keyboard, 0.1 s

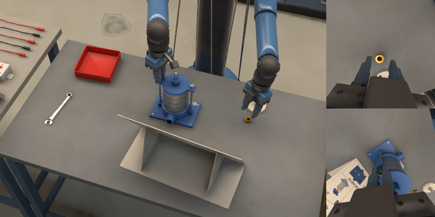R -32 1239 1109, 0 100 0, 66 0 75, 12. L 311 1359 1037, -16 98 -12, -60 0 80, 42. Base. Camera 1426, -1 79 61, 100 1 0

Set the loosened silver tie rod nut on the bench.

R> r1 q12 x12
